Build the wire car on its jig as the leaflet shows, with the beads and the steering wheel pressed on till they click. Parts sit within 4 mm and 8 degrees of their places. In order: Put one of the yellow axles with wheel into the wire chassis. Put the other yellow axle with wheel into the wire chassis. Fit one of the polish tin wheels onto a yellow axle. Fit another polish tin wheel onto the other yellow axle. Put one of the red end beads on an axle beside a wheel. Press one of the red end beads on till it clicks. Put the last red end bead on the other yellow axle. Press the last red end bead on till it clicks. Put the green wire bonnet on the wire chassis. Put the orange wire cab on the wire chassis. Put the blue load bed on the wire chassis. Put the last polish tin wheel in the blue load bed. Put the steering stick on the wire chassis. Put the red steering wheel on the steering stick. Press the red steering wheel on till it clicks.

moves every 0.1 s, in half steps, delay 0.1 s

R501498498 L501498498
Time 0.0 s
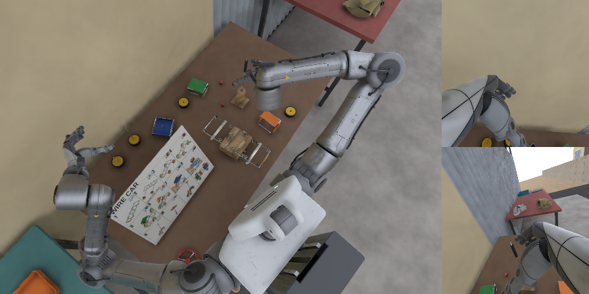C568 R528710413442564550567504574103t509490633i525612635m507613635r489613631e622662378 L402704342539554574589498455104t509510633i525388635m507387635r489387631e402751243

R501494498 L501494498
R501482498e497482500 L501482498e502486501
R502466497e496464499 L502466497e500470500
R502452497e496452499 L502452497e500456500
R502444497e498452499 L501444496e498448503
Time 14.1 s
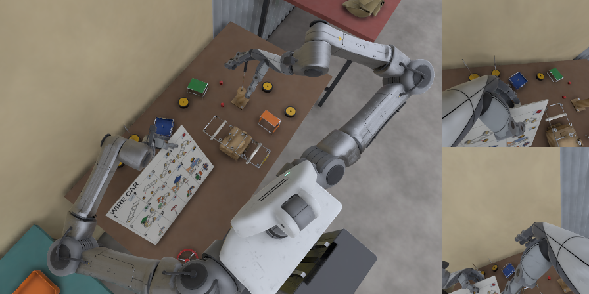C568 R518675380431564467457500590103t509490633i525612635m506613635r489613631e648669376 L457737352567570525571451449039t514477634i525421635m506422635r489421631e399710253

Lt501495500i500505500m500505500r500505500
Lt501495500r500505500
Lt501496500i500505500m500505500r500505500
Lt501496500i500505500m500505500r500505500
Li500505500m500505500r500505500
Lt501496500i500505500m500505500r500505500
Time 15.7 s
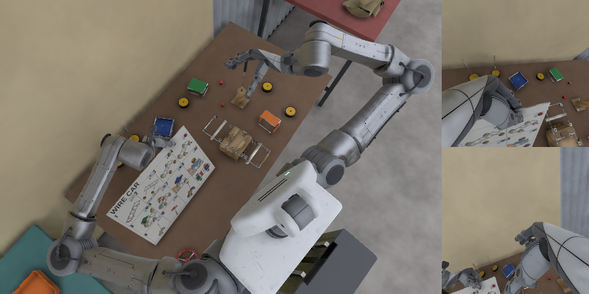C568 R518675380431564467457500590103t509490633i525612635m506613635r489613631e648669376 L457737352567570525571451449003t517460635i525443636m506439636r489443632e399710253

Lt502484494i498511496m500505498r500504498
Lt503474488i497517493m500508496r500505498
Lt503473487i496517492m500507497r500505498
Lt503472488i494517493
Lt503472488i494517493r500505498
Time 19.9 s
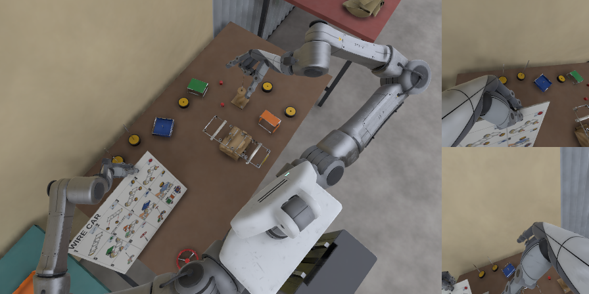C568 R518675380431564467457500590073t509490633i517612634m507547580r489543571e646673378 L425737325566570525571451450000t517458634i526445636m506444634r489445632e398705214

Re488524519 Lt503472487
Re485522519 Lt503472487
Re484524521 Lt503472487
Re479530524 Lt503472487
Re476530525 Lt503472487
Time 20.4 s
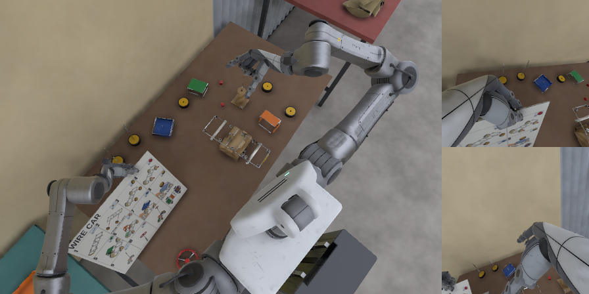C568 R518675380431564467457500590073t509490633i517612634m507547580r489543571e643680383 L425737325566570525571451450000t517458634i526445636m506444634r489445632e398705214

Re475534526 Lt503472487
Re474538528 Lt503472487
Re476528522 Lt503472487
Lt503472487
Lt503472487
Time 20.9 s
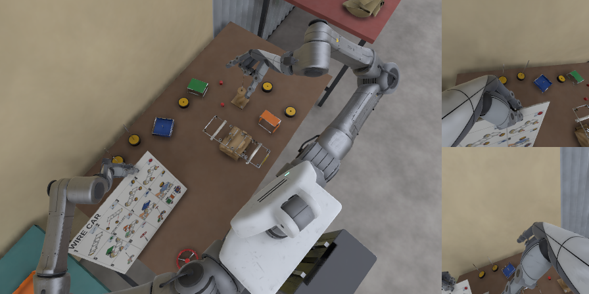C568 R518675380431564467457500590073t509490633i517612634m507547580r489543571e638688389 L425737325567570525571451450000t517458634i526445636m506444634r489445632e398704214

Lt503472487
Lt503472487
Lt503472487
Lt503472487
R497504498500498500500t501504501i500494501 Lt502480492i496514494m500502499r500504498
R478522499t501507501i499491501 Lt501494498i499504498m500501499r500501500
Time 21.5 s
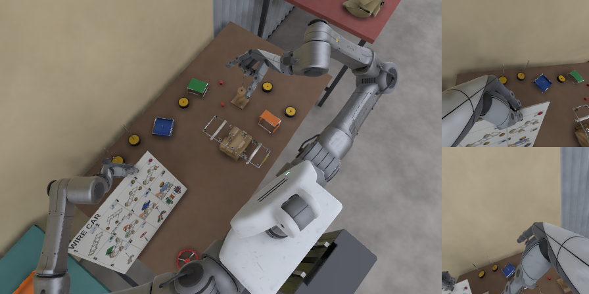C568 R518676380431564467457500590071t509491633i517610635m507547580r489543571e638688389 L425737325567570525571451450000t517458634i525445636m506444634r489445632e398704214

R454544501500496500500i500492501 Lt500501500i501500500m500499500r500499500
R433564502500494500500t501504500i500496500 Li501499500
R425574503500494500500t501503500e477418507 Lm500499500r500499500
R432572504500496500500t501503500e459452524 Lt500500499i499499500m500499500r500499500
R441564505500496500500t500507501i500491501m500500499r500500499e442520546 Lt500503500i499497500m500497500r500497500
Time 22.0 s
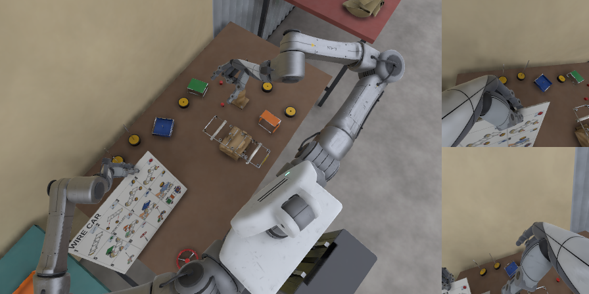C568 R502691381433565464453501588058t510499634i517602635m507547580r489543571e632675391 L425737325566570525571451450002t517460634i526442636m506442634r489443632e398705214

R439564504500496500500t500501500i499500500m500500501r501500500 L496488502t499507500i499490500m500493501r500491499
R431572505500496500500i500502500m500500501 L487468510t498509500i500487499m500489501r500490499
R422580504500494500500r500500501 L481454515t498510500i500488499m500488501r500489500
R418582503500494500500 L478450516m500491501r500491500
R419580501501494498500 L483460512t500503500m500496500
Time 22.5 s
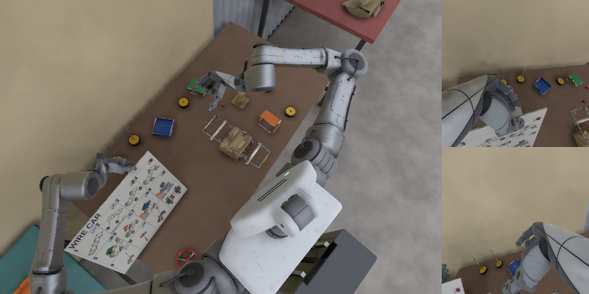C568 R484710382435565459448502585057t510500634i516601636m507547581r489543572e611697405 L421730328566570525571451450028t515472634i525428635m506428635r489429631e396701217

R420578502503496500500 L492478504
R420580502502496501500
R420580502500496500500
R421580505500494500500
R421580505500494500500
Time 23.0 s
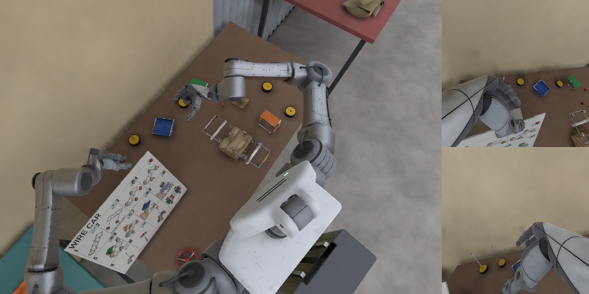C568 R463731383438565456443502582057t510500634i516601636m507547581r489543572e591716407 L420727328567570525571451450030t515472634i525427635m506427635r489426631e396700218

R419582504500496500500
R419582504500496500500
R421582505500496500500
R421580505502494501500
R421580505503494500500 L503498500
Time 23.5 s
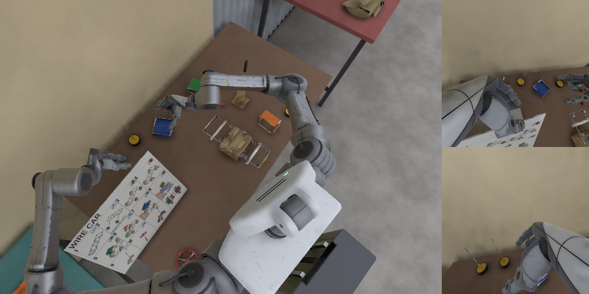C568 R442752385441565452439503579057t510500634i516601636m507547581r489543572e573729404 L420727328566570525571451450030t515472634i525427635m506427635r489426631e396700218

R421580505501496498500
R421580505500496500500
R421580505500496500500
R421580505502496501500
R421580505502496501500
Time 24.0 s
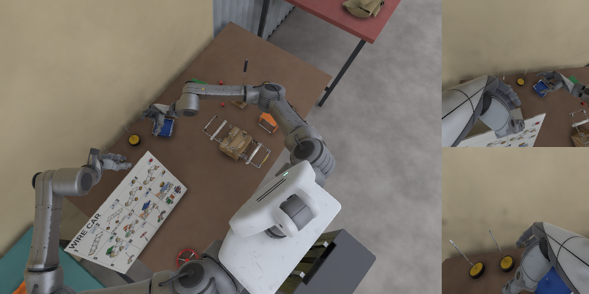C568 R424771386444566449435503576057t510500634i516601636m507547581r489543572e558735400 L420727329567570525571451450030t515472634i525427635m506427635r489426631e396700218

R428576506500496500500
R438564506500496500500
R456544505
hold
R497504500
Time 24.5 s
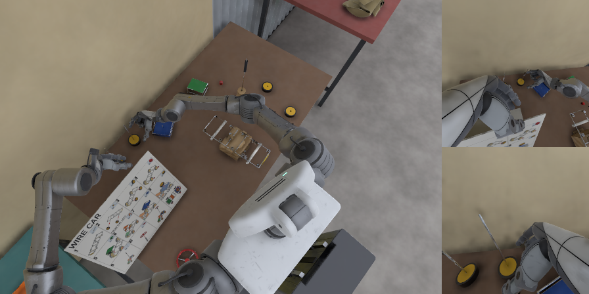C568 R408787387447566446431504573057t510500634i516601636m507547581r489543572e538740390 L420727328567570525571451450030t515472634i525427635m506427635r489426631e396700218

hold
hold
hold
hold
L504498501
hold
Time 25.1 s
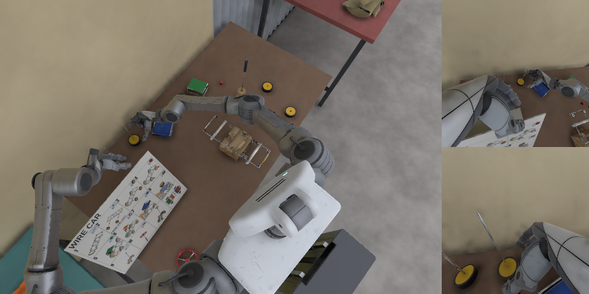C568 R408787387446566447432503573057t510500634i516601636m507547581r489543572e538740390 L420727328567570525571451450030t515472634i525427635m506427635r489426631e396700218

L504498501
hold
hold
R494520491
R486540485500502503500t501503500i500496500
R483548480
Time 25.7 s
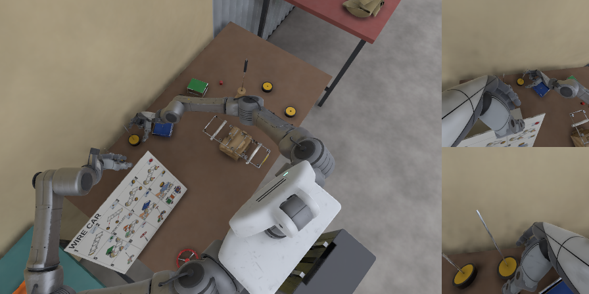C568 R407791386446566447432503573056t510501634i517600636m507547581r489543572e536743387 L420727329567570525571451450030t515472634i525427635m506427635r489426631e396700219

R483536482t501503500i500496500
R490520487t501503500i500496500
Rt501503500
Rt501503500i500496500
Rt501504500i500496500
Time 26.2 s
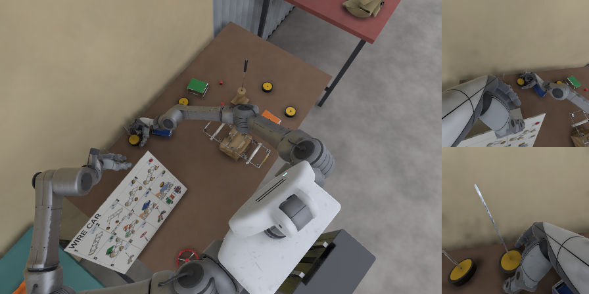C568 R404797384445565448432503574048t511506634i517594636m507547581r489543572e533746383 L420727329567570525571451450030t515472634i525427635m506427635r489426631e396700219

R504496498i500496500
Rt501504500i500496500
Ri500496500
Rt501503500i500496500
Rt501503500i500496500
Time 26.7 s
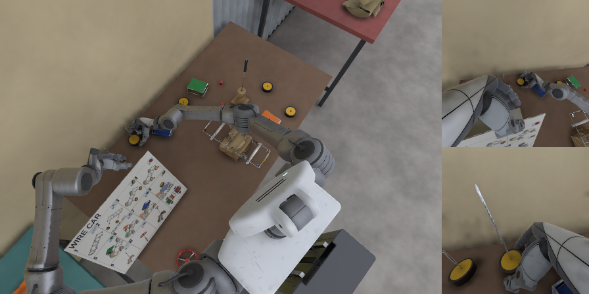C568 R404797384445565448433502574039t512511634i517587636m507547581r489543572e533746383 L420727329567570525571451450030t515472634i525427635m506427635r489426631e396700219

Ri499495500
Rt501503500i500495500
Ri500499500
Rt500505500i501493499m500500499r500500499
R504494498t501517498i502481496m500500497r500500497
Rt502528494i503470492m500500496
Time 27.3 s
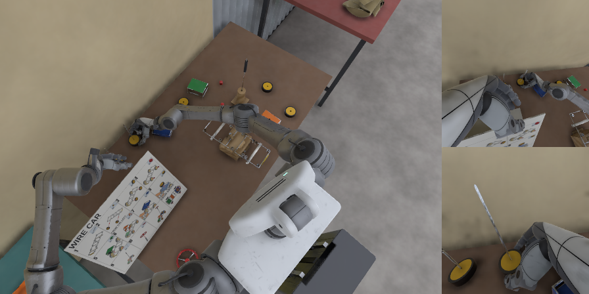C568 R404797384445565448433502574035t513514634i516583636m507547580r489543571e533746383 L420727329567570525571451450030t515472634i525427635m506427635r489426631e396700219

Rt502532494i503470492r500500497
Rt503533493i504469491m500500497r500500497
Rt502533493m500500497r500500497
Rt502533492m500500497r500500497 Lt500501500i500498500
Rt502533493i503469491m500500497r500501497 Lt498509502i498488503m499508496r499505498
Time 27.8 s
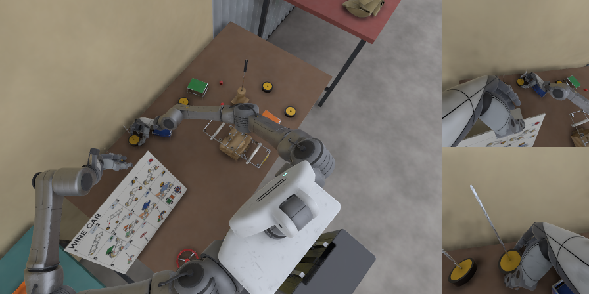C568 R404796384445565448433502574033t513515634i517581635m507547574r489543566e533745383 L420727329567570525571451450030t515472634i525427635m506427635r489426631e396700219

Rt503532493m500500497r500501497 Lt496522502i496475502m499520477r499522484
Rt502532493m500500497r500501497 Lt495531499i494469499m500525457r500529465
Rt503533492m500500497 Lt496527497i494475496m501515456r501523451
Rt502533492m500501497r500501498 Li495487497m501504472r501509464
Rt502533492 Lm501500489r501500482
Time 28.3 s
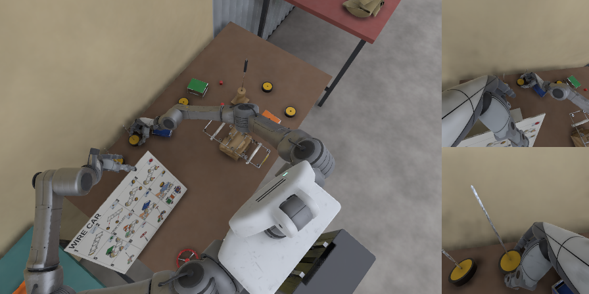C568 R404796384445565448433502574033t513515634i516581635m507547570r489545562e533745383 L420727329567570525571451450065t510503635i519393636m506453592r489457593e396700219

Rt502532493r500502499 Lm500500496r501500494
Rt502532493m500501499 Lm500500499r500499495
R506480499498502499500t502532493
R509452502498504496500t502532493
R518430503494510491500t502532493
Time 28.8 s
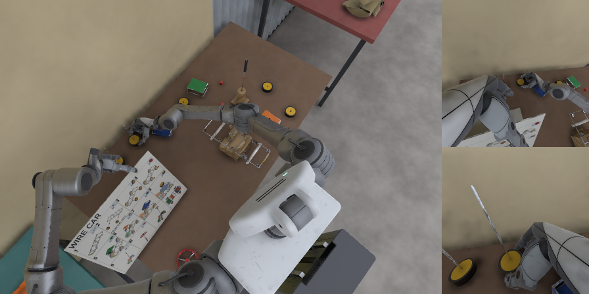C568 R404794384445565448433503574034t513515634i516581635m507549567r489547560e534742386 L420727329567570525571451450073t509510633i516388634m507453580r489457572e396700219

R528422506486520485500t502532493
R536422509482526481500t502532493
R540424510481528478500t502532493
R544430505483528477500t502532493
R547438498483528477500t502532493
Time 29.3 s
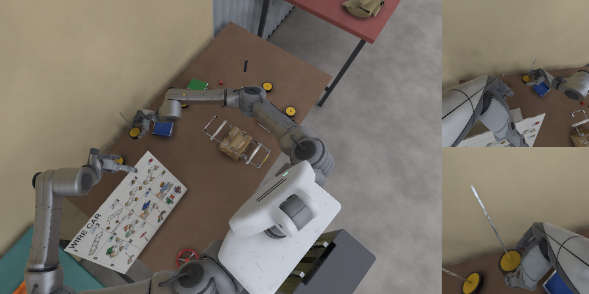C568 R411776386444567451451521584034t513515634i516581635m507549567r489547560e540729397 L420727329567570525571451450073t509510633i516388634m507453580r489457571e396700219

R554448486481528478500t502532493e514476518
R561458476481528478500t502532493e513484512
R569470465481528478500t502532493
R573478453481526478500t502532493
R577486448480526477500t502532493
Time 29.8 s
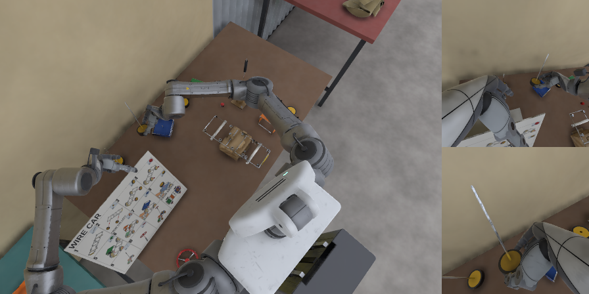C568 R424766382444569454476540589034t513515634i516581635m507549567r489547560e544725401 L420727329567570525571451450073t509510633i516388634m507453580r489457571e396700219

R578488446480526477500t501532493
R580488448481528475500t501532493
R580488448481528475500t501532493
R580486445480526477500t501532493
R580488445480526477500t501532492
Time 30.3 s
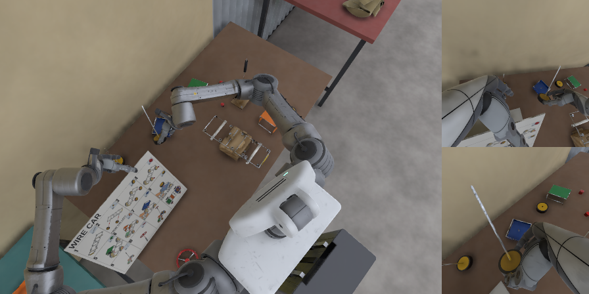C568 R446763368445572457510557582034t513515634i516581635m507549567r489547560e549724403 L420727329567570525571451450073t509510633i516388634m507453580r489457571e396700219

R578488446480526477500t501532492e502514494
R578488446480528477500t501532493e501512496
R578488446480528477500t501532493e499488504
R578486446481528475500t501532493e499466514
R580486448481526475500t501532493e501452518
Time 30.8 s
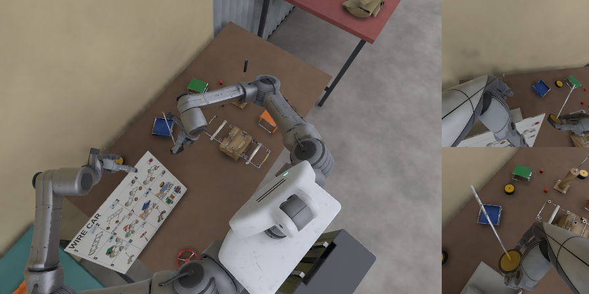C568 R465760355447574458540565565034t513515634i516581635m507549567r489547560e551723404 L420727329567570525571451450073t509510633i516388634m507453580r489457571e396700219

R581488446480526477500t501532493e504458515
R580488448480528477500t501532493e508468513
R580488448480528477500t501532493e508478509
R578486446480526477500t501532493e509494504
R578488446480526477500t501532493
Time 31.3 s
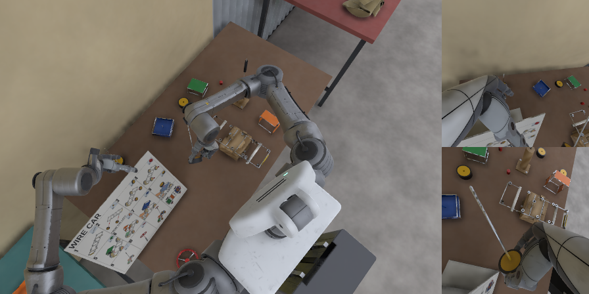C568 R485757342451577459565564541034t513515634i516581635m507549567r489547560e553716407 L420727329567570525571451450073t509510633i516388634m507453580r489457571e396700219

R574492448480526477500t501532493
R566498452480528477500t501532493
R555506454479528479500t501532493
R544512458479528479500t501532493
R537520461480528477500t501532493
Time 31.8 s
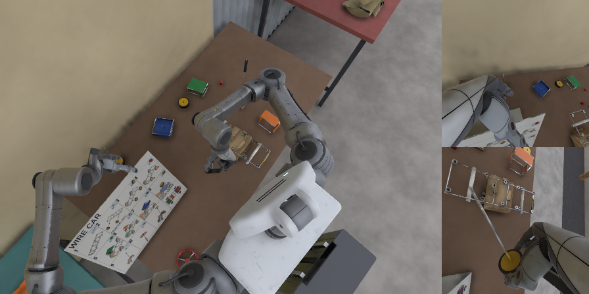C568 R501757330454578458583555512034t513515634i516581635m507549567r489547560e557723405 L420727329567570525571451450073t509510633i516388634m507453580r489457571e396700219

R529526465480528477500t500532493
R523532467480528480500t500532493
R517534470480528480500t500532493
R513538470480528480500t500532493
R509542472480528480500t500532493
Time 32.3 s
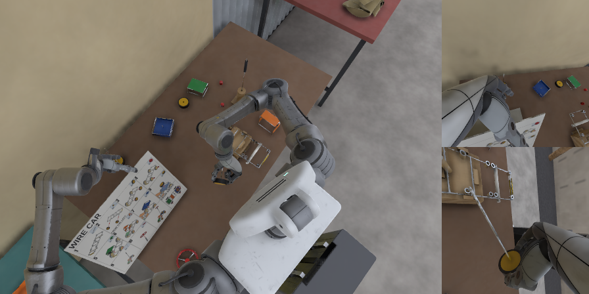C568 R507765321459579455591537481034t513515634i516581635m507549567r489547560e563734401 L420727329567570525571451450073t509510633i516388634m507453580r489457571e396700219

R505544474482528481500t500532492
R504544475482528481500t500532492
R504546475483528480500t500532493
R504546475483528480500t500532493
R504546475482528481500t500532493
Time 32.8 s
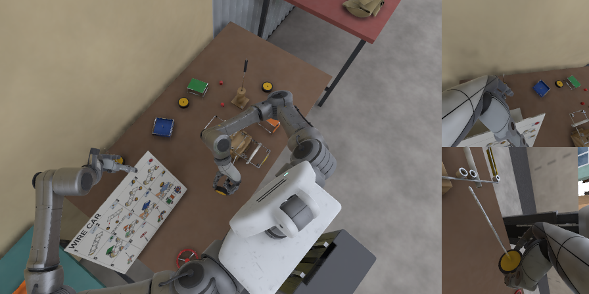C568 R508777315462579452588515454034t513515634i516581635m507549567r489547560e571746394 L420727329567570525571451450073t509510633i516388634m507453580r489457571e396700219

R505544476482528481500t500532493
R511538488485524484500t500532493
R522524511490516490500t500532493
R523510523495508496500t500532493
Rt500532493
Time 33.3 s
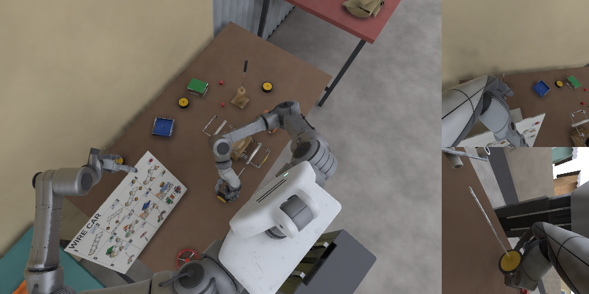C568 R511786313463578450578497437034t513515634i516581635m507549567r489547560e582751390 L420727329567570525571451450073t509510633i516388634m507453580r489457571e396701219

R505500504t500532493
Rt500532492
Rt500532492
Rt500532493
Rt500532493 L503498500
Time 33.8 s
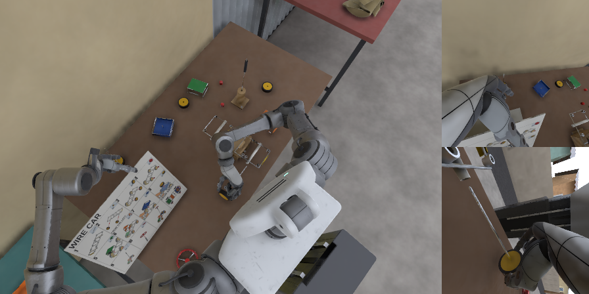C568 R512787314463578450578496437034t513515634i516581635m507549567r489547560e583751390 L420727329567570525571451450073t509510633i516388634m507453580r489457571e396701219

R503500500t499532493
Rt499532493
Rt499532493
R500500500t499532493
Rt499532493
R501498498t499532493
R498492499500498500500t499532492
R496488499501496498500t499532492
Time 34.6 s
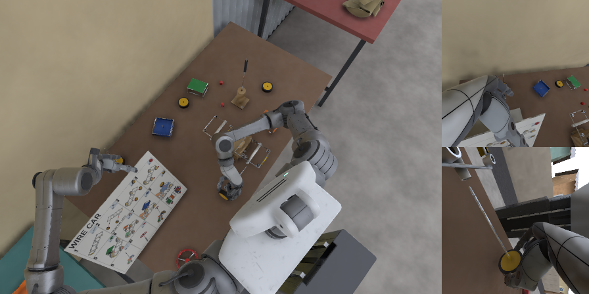C568 R512786314463578450578496437034t513515634i516581635m507549567r489547560e582751390 L420727329567570525571451450073t509510633i516388634m507453580r489457571e396701219

Rt499532493
R499496502t499532493
Rt499532493
Rt499532493
Rt499532493
R504498501t499532492
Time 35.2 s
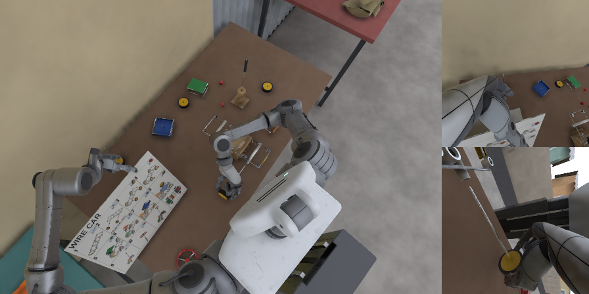C568 R511785314464579450579496438034t513515634i516581635m507549567r489547560e580750391 L420727329567570525571451450073t509510633i516388634m507453580r489457571e396701219

R506498502502498501500t499532492
R506498505t499532493
R506498505t499532493
R506498505t499532493
R506500505t499532493
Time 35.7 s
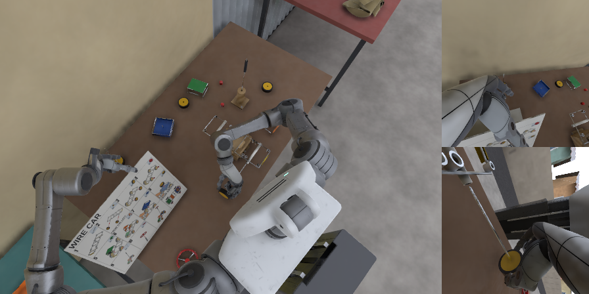C568 R512785315465579450579497439034t513515634i516581635m507549567r489547560e581749391 L420727329567570525571451450073t509510633i516388634m507453580r489457571e396701219

R505500504t499532492
R505498504t499532492
R503498502t498532493
R505498504t498532493
Rt498532493
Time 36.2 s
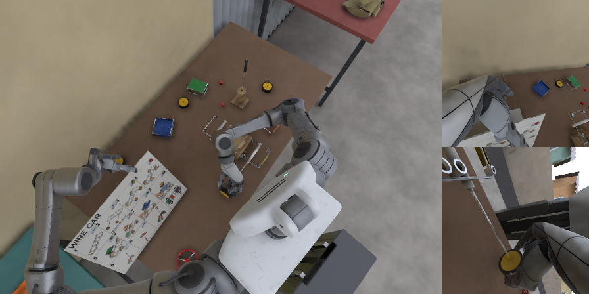C568 R513785317465579450579497439034t513515634i516581635m507549567r489547560e583749392 L420727329567570525571451450073t509510633i516388634m507453580r489457571e396701219

R505498504t498532492
R505500504t498532492
R505500504t498532493
R506498505t498532493
R506498505t498532493
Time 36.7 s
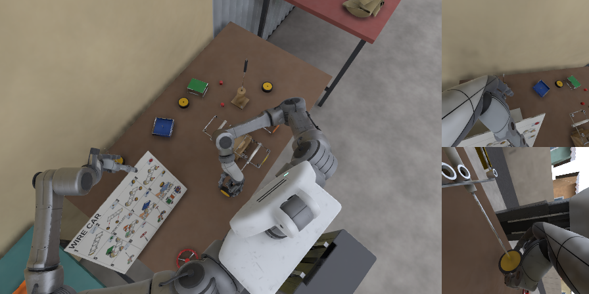C568 R514785318465579450579497439034t513515634i516581635m507549567r489547560e584748392 L420727329567570525571451450073t509510633i516388634m507453580r489457571e396701219

R505498504t498532492
Rt498532492
Rt498532493
Rt498532493
R503500502t498532493 L502494497t500497501i500501501
R517500518t498532492 L506474482495496496500t501493501i500505501
R529500535t498532492 L511450463487492490500t502491500i500508501
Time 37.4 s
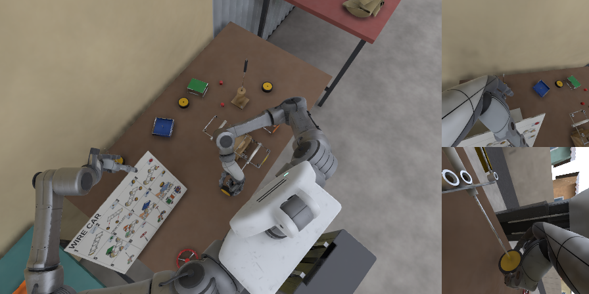C568 R514785318465579450579497439034t513515634i516581635m507549567r489547560e585748392 L420727329567570525571451450073t509509633i516388634m507453580r489457571e396700219

R539498547t498532492 L515426446482488484500t502490500i500508500
R541500551t498532493 L522418439480486483500t502491500i500505499
R542500554t498532493 L543436437486492482500t502491500
R540500553t498532493 L565464444495500484500t502490500i500505499
R537498548t498532492 L582510464508512489500t501497500i500507500
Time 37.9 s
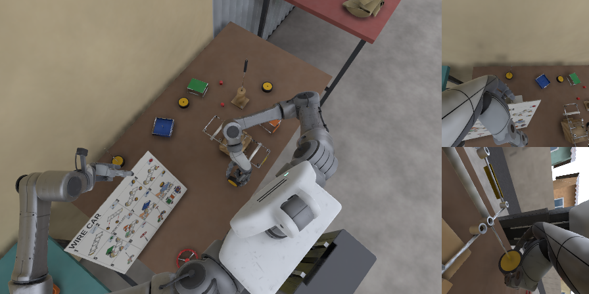C568 R524785332464579450579497439034t513515634i516581635m507549567r489547560e600739395 L427711315573564523567436464049t512492634i516402636m507453580r489457571e397690210

R531500541t498532492 L589544482519520495500t501497500i500504500
R524500531t497532493 L592566495525524497500i500504500
R519500522t497532493 L588570499527524498500i500504500
R510498513t497532493 L590570501527524501500t500501500i500500499
Rt497532492 L590570501527524501500t500492500i500507500m500500499r500500499
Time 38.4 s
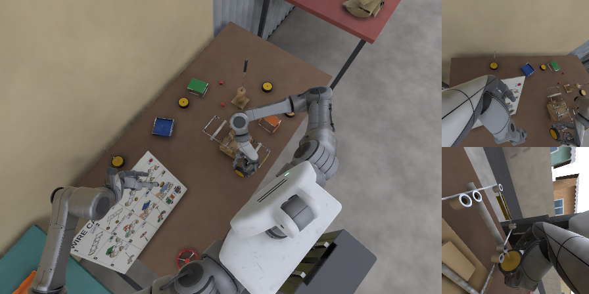C568 R530785340464579450579497439034t513515634i516581635m507549567r489547560e606733396 L449723312579558521557442442040t512488634i516410636m507453580r489457571e399704206

Rt497532492 L590572501528524499500t500501500i500501500m500501500r500499500
R501500498t497532492 L588572499528524499500t500498500i500505500m500501500
Rt497532493 L588572499530524500500t500502500i500498500m500500501r500500501
Rt497532493 L591570499529522502500t500501500m500499500
Rt497532493 L592570502527522501500
